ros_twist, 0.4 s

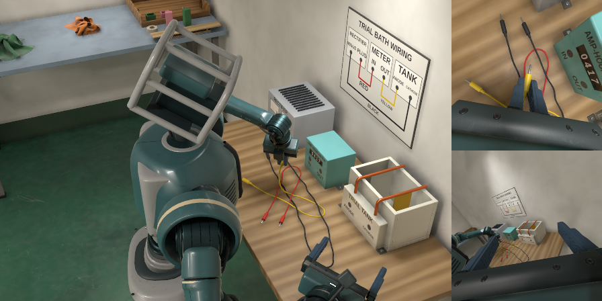R 337 -357 437, 60 80 -7, 78 -60 -16, 110. L 353 420 89, 14 34 -93, 92 -39 0, 11. Base. Camera 43 -1089 1250, 6 81 -59, 100 -9 -2

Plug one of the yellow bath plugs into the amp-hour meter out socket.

right_twist: {linear: {x: 0.000, y: 0.000, z: 0.000}, angular: {x: 0.00, y: 0.00, z: 0.00}}
right_gripper: {position: 0.110}
left_twist: {linear: {x: 0.050, y: -0.035, z: 0.000}, angular: {x: 0.00, y: -0.01, z: -0.75}}
left_gripper: {position: 0.000}
cmd_vel: {linear: {x: 0.000, y: 0.000}, angular: {z: 0.000}}
